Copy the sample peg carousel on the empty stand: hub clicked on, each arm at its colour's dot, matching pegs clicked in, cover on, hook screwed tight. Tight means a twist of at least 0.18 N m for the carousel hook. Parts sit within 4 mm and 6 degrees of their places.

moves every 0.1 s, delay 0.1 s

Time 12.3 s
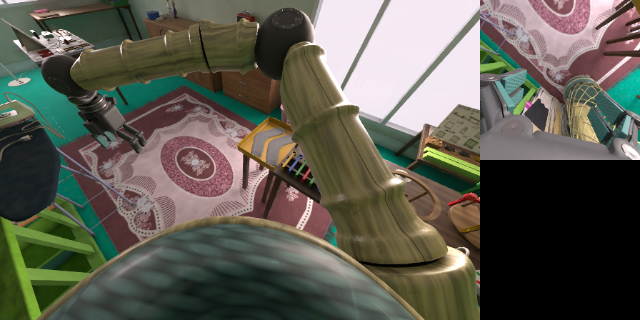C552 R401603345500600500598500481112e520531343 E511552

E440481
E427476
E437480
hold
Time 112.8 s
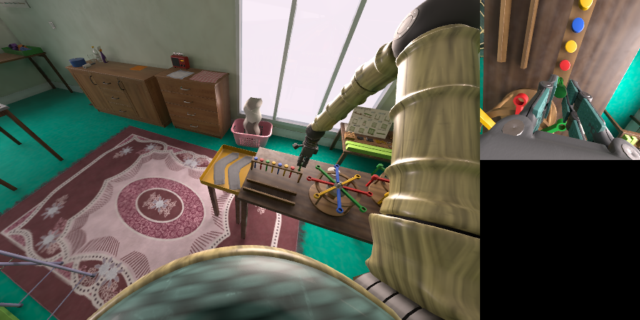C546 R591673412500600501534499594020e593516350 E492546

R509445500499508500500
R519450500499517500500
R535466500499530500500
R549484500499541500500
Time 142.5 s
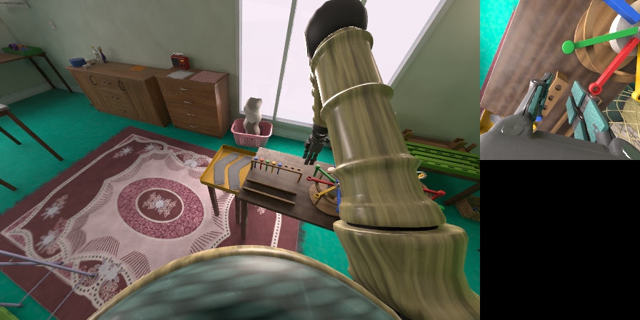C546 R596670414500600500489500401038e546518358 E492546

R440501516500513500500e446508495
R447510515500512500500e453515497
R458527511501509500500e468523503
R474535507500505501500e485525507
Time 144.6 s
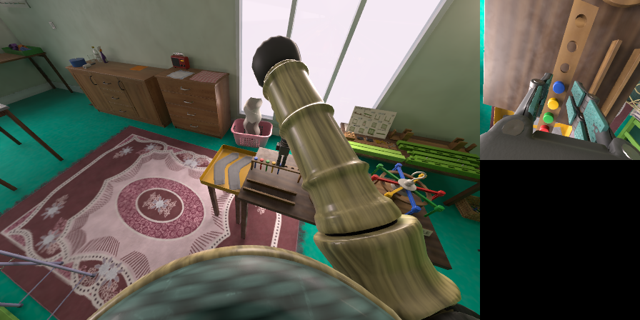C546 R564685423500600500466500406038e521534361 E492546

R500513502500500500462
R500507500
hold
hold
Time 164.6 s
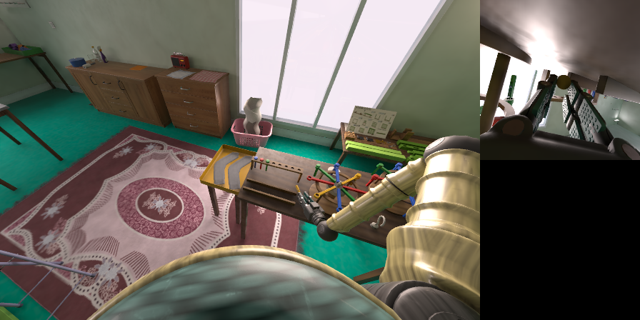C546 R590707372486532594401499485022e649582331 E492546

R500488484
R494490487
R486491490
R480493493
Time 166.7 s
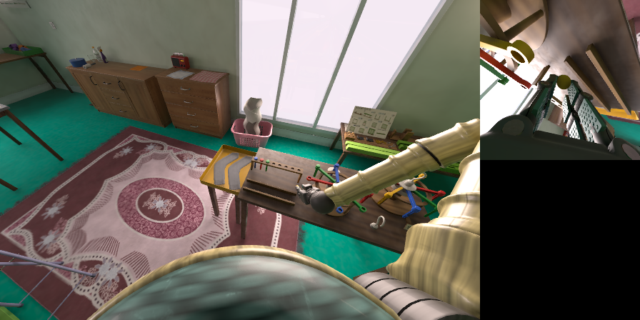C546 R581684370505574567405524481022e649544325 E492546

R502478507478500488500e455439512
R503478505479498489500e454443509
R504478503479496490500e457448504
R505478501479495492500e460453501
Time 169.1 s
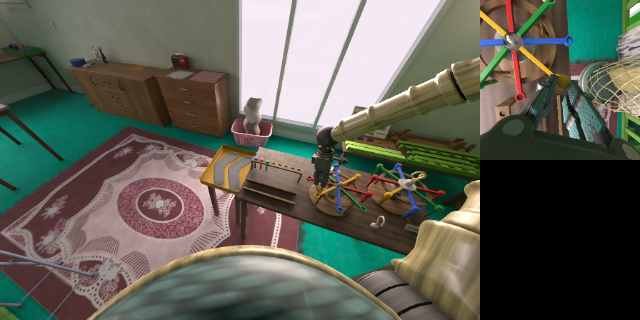C546 R595658365514596477435492424022e634509319 E492546

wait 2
R498500500
hold
R499501500
hold
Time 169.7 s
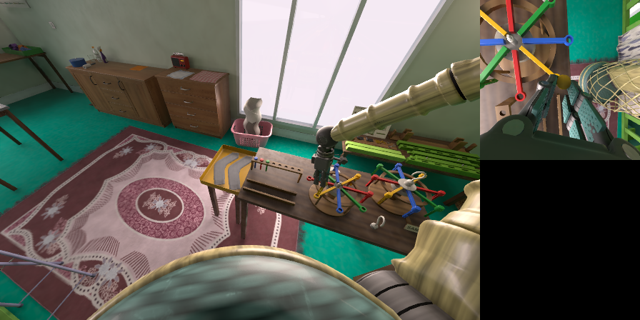C546 R595658365515596477435492424022e634509319 E492546

hold
R499502500499500500500
R498504501
R499506501
R500508500
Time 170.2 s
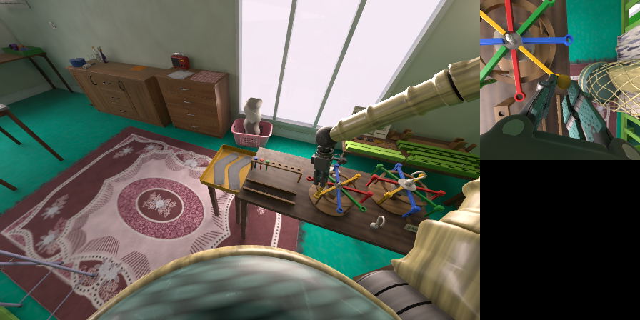C546 R595658366514596476435491424022e633510320 E492546

R500509500
R499512500
R499517500
R499521500
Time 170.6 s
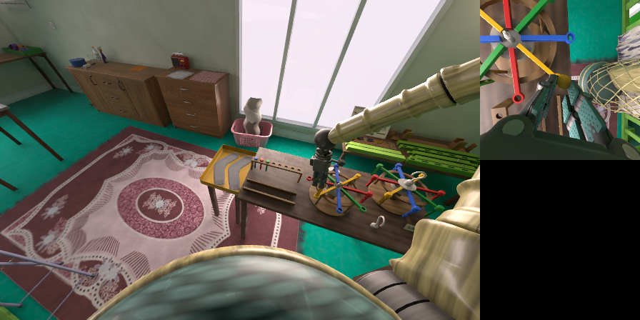C546 R595662366514596476435491424022e633512323 E492546

R500525500
R500526500
R499525499
R499521500
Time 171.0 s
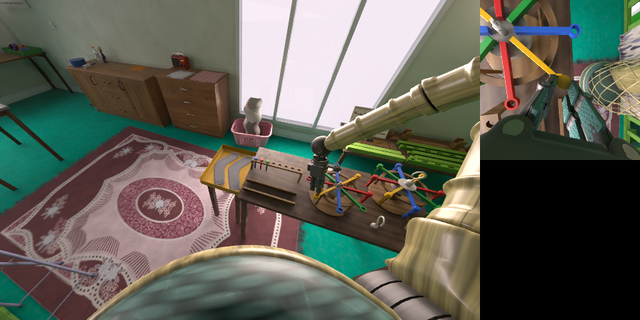C546 R595672366515596476435491424022e631518329 E492546

R499516500
R499512500
R500509499
R500506499
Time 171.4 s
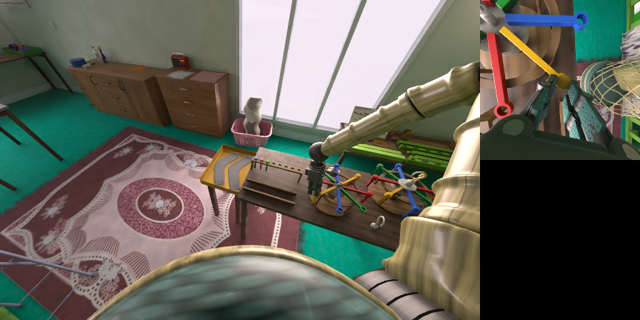C546 R595680366515596476435491424022e630523333 E492546

hold
R499501500
hold
hold
R499501499500500500513
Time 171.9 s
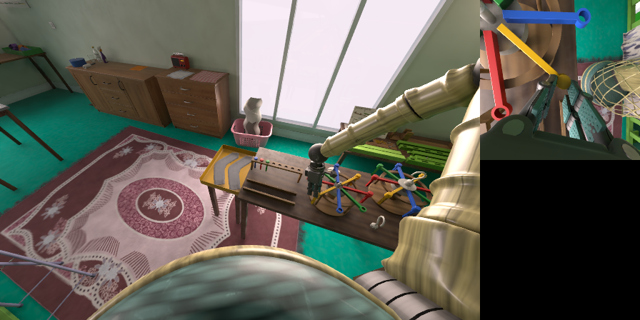C546 R595681366515596477435491424022e630524334 E492546

hold
hold
hold
R500498500
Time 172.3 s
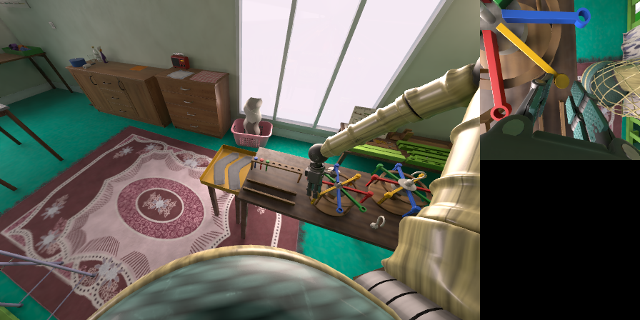C546 R595681366514596477435491424036e630524334 E492546

R499491501
R499486501500495501500
R501485499501482506503e516489479
R504487497503470510500
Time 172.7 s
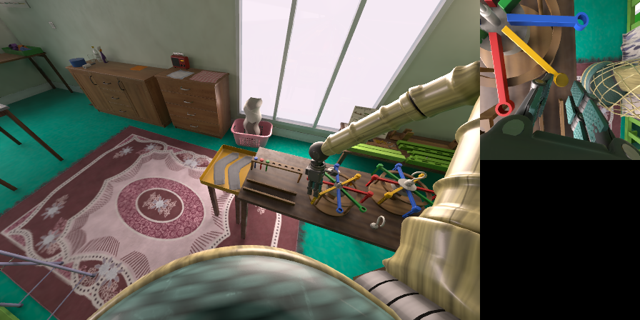C546 R595679366514596477436491424036e631522331 E492546

R506492494504461512500
R507496493505455512500
R506497494506453510500
R504498495506457508500
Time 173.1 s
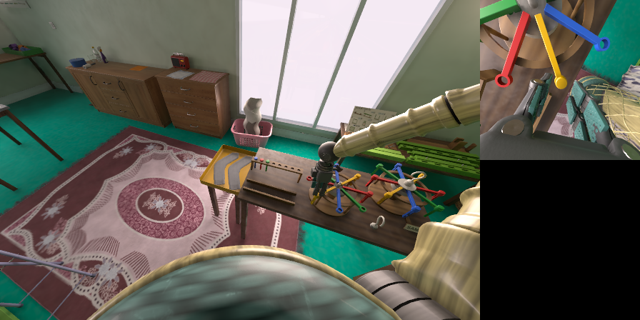C546 R597674364507599489491490401039e645523317 E492546

R503502495505468505500
R502506497504480503500
R501506499502491501500
R500504500
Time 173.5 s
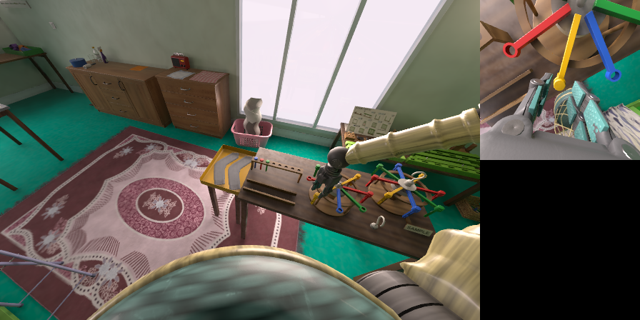C546 R599674362500600499540499408039e655527307 E492546

R499502500
R499501500500500500500
hold
hold
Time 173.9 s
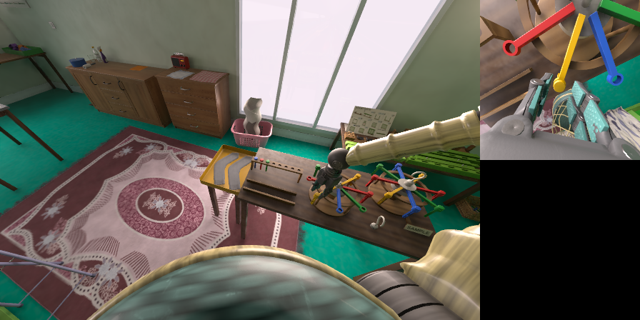C546 R599675362500600500542500409039e655527307 E492546

R499506500
R498512500
R498514500
R499512500
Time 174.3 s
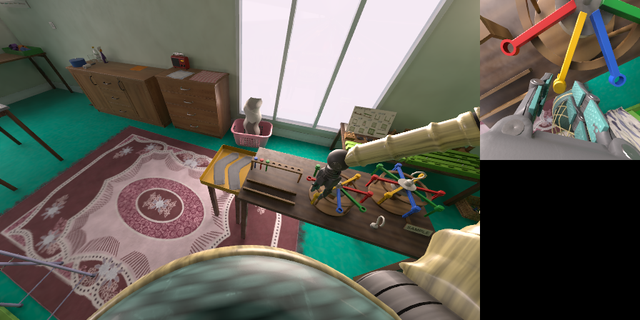C546 R599677362500600500542500409039e655529309 E492546

R499507500
hold
R499500499
R499501499500500500462
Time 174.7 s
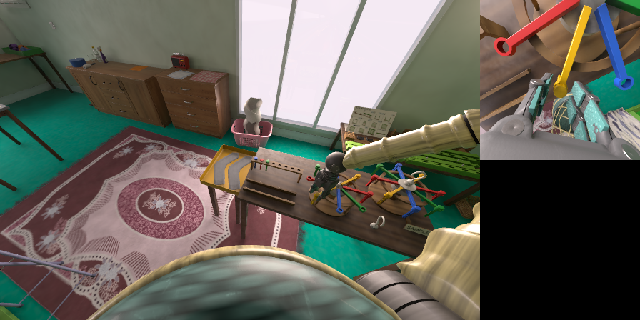C546 R598680362500600500542500409039e654530311 E492546

hold
hold
hold
hold
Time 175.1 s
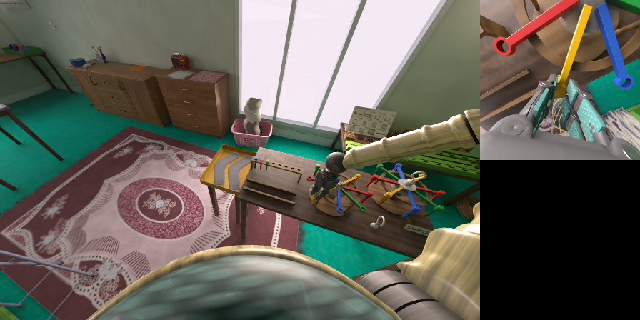C546 R598680362500600500542500409020e654530311 E492546

R501499500
R502499501
R502503501
R502508501
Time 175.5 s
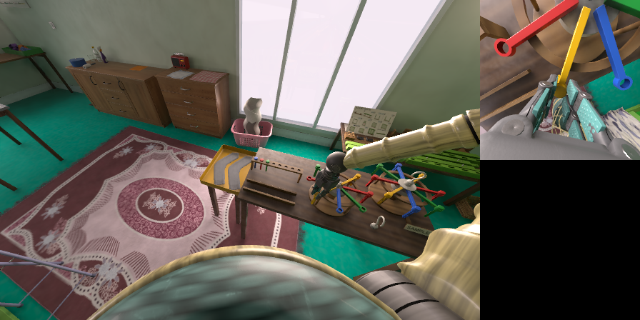C546 R599680362500600500542500409020e655530310 E492546

R502510502
R503514502
R503514501
R504511501
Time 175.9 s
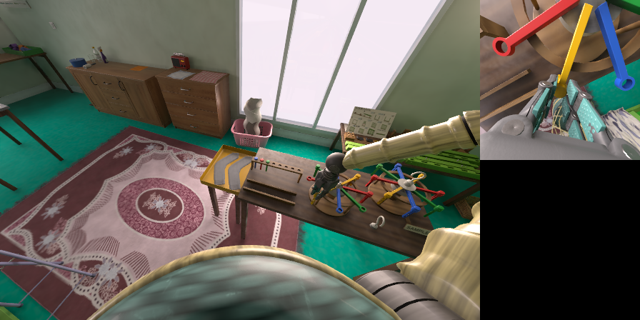C546 R599681363500600500542500409020e655532312 E492546

R503506501
R501501500
R500496500
R500492499
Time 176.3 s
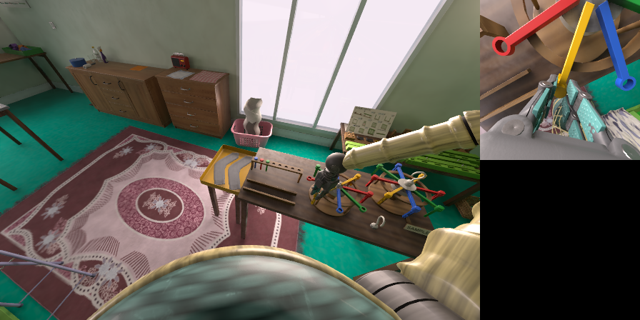C546 R599681362500600500542500409020e654531311 E492546

R499493499
hold
hold
hold
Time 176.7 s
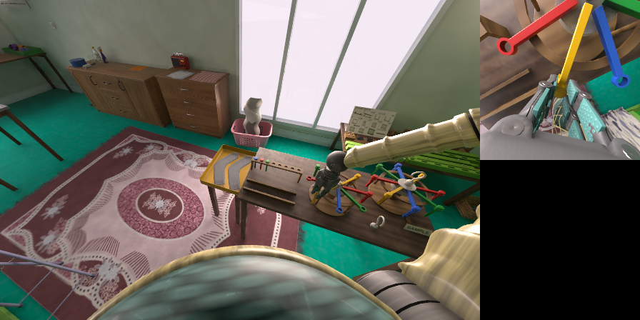C546 R598678362500600500542500409020e654529310 E492546

hold
hold
R500502500499500503500
R500503500497500505500
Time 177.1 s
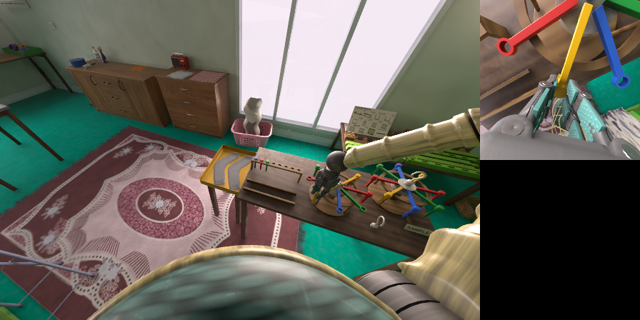C546 R598679362500600500542500409020e654529310 E492546

R501504500497500505500
R500505500499500503514
hold
hold
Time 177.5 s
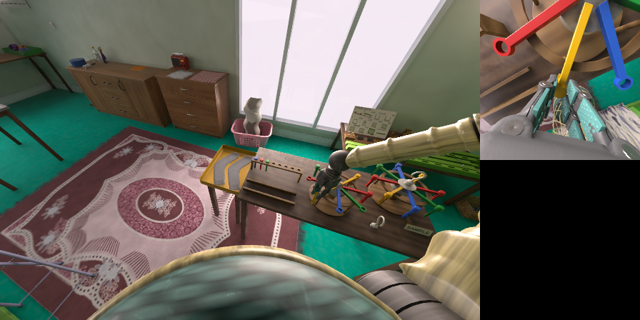C546 R599680362494600497542500409022e657533307 E492546

hold
hold
R500495500500500499500
R499488500501500497500
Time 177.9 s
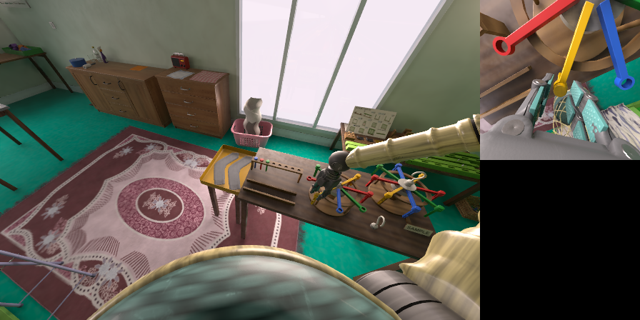C546 R599680362494600497542500409034e658533307 E492546

R496478503502502496500
R493471507502504495504
R486469513501508497500
R481473518500512499500
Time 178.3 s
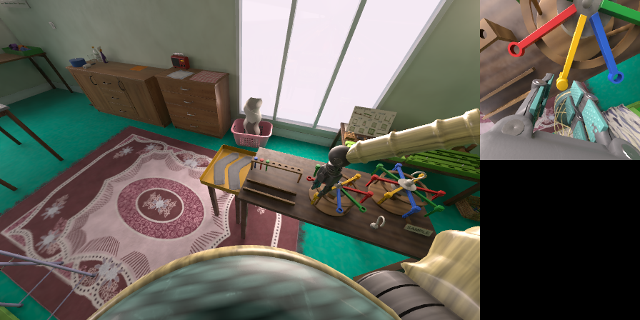C546 R598671364499600499539500408036e655526306 E492546

R484481516500510500500
R490489511500506500500
R496495504500503500500
R498499501
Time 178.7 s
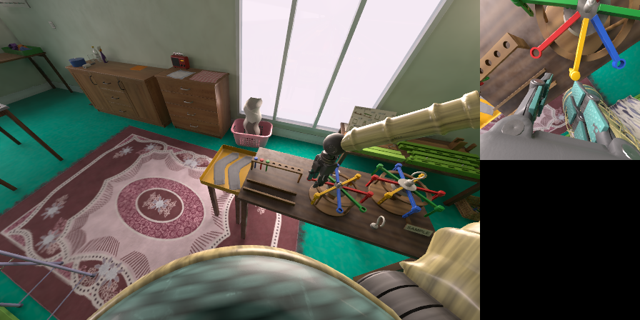C546 R592662370500600499526499404038e650520309 E492546

R499501500
hold
hold
R500501501
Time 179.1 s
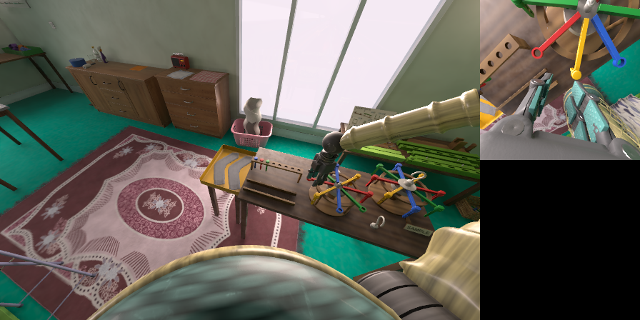C546 R591661371500600499525499403038e649520309 E492546

R501501505502499499500
R502501511504497498500
R503500517506495498500e492492504
R504500523508494497500e489490506
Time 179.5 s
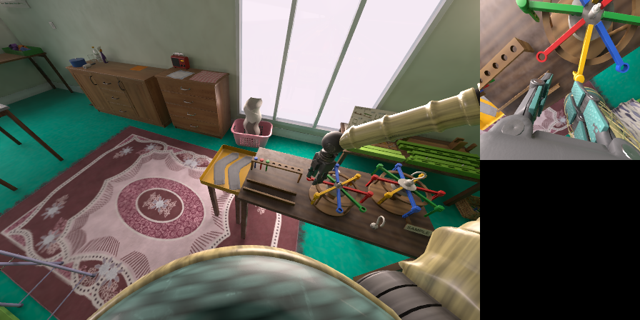C546 R592662373501600502527502404038e648519310 E492546

R505499529509492496500e488491508
R504498534510490496500e487490509
R502496539512488496500e484489511
R500494542513486495500e481488513
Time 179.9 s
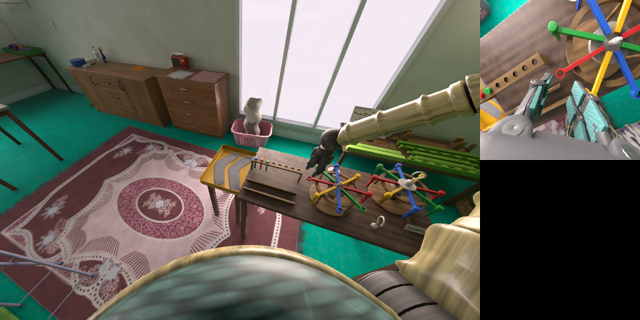C546 R594661388505598518541514410038e643516314 E492546

R497493544513483495500e479488514
R493492546514481495500e476489516
R488491547514479495500e474489517
R482490546513476494500e472490518
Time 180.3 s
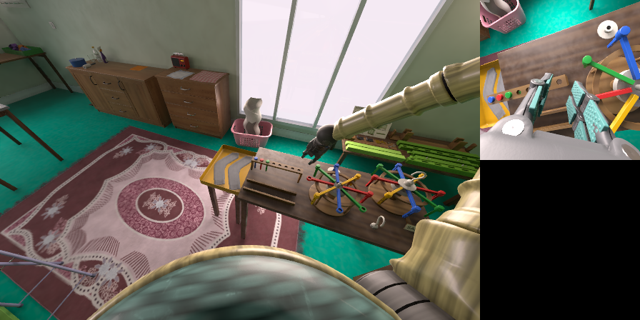C546 R593658407505592538564526428038e633512322 E492546

R477491544511474494500e471491518
R472493539510472494500e470493519
R467494535509470494500e468494519
R463497530506469493500e467495519
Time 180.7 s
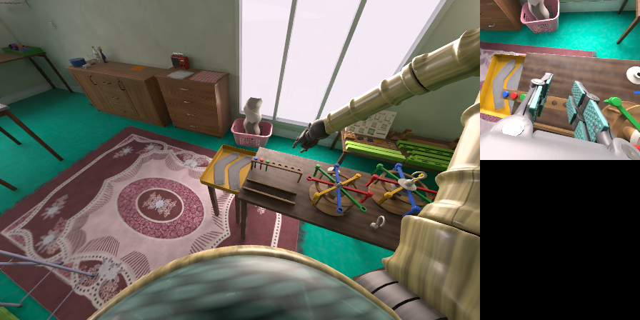C546 R582654425494585552589528463038e620509331 E492546

R461500524504468493500e466497519
R460504518502467493500e464498519
R460508511500468492500e464500519
R462511505499468491500
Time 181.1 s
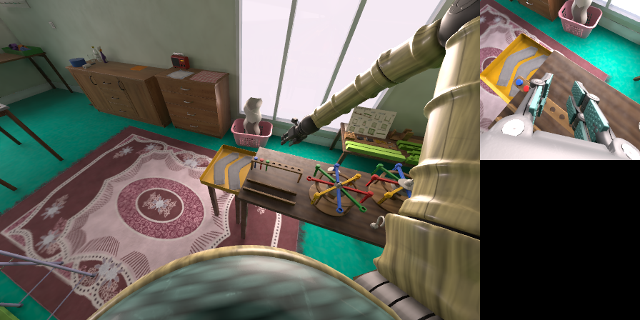C546 R566654435479585549598519510038e604508341 E492546

R466513500497469490500
R471515497495471489500e461502515
R475516495494472489500e463504514
R479516493494474488500e465504513
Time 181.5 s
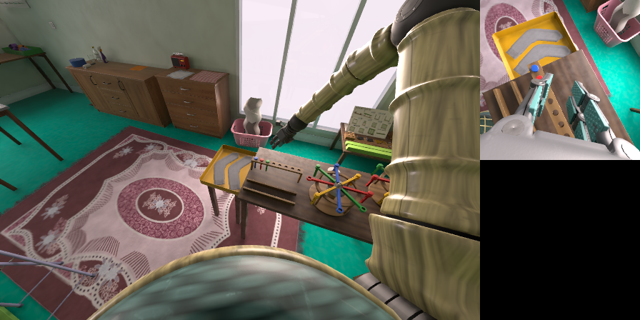C546 R552660435473591532585506552038e588510349 E492546

R484516492493476488500e467504511
R488514493493478488500e469505510
R491513493493480488500e471505508
R494511494494482489500e474504506
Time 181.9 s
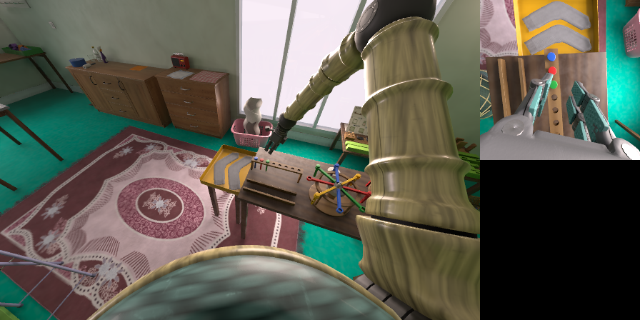C546 R546667432481597514562500579038e574514354 E492546

R496511494495485490500e476504505
R498508496496488491500e478503504
R499506497496490492500e482503503
R499505498497491493500e486502502
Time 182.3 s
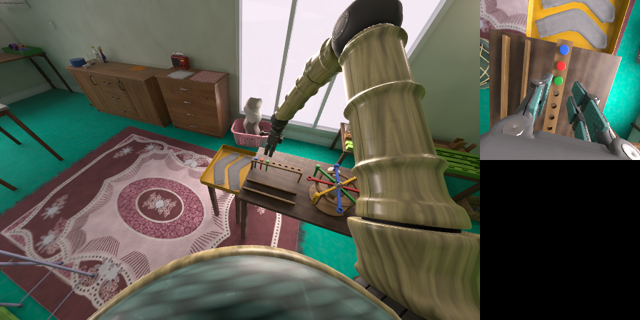C546 R545670430494600504543499590038e563516357 E492546

R499504499498494495500e490502502
R499503499498497497500
hold
R500500500500499499500
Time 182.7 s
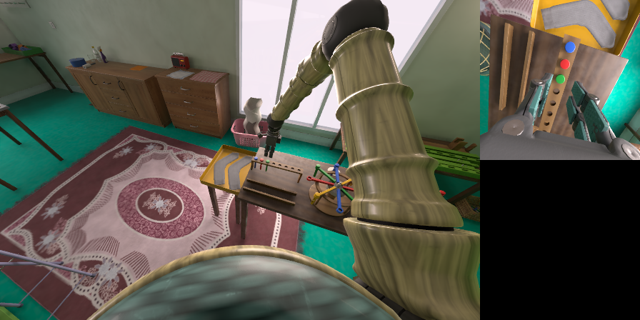C546 R545671429500600500535500593038e559518358 E492546

hold
R500501500500500500500
hold
R500504500
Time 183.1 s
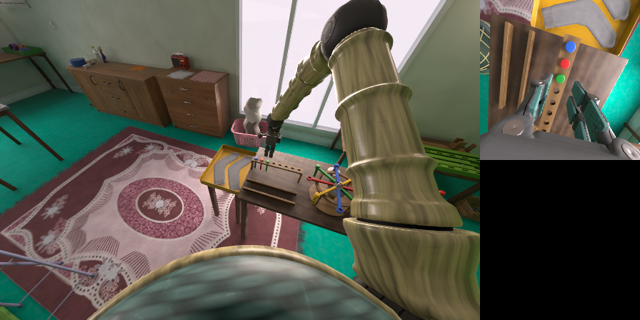C546 R545671430500600500535499594038e558518359 E492546

R500508501
R500517501499499500500
R500526501
R500528500
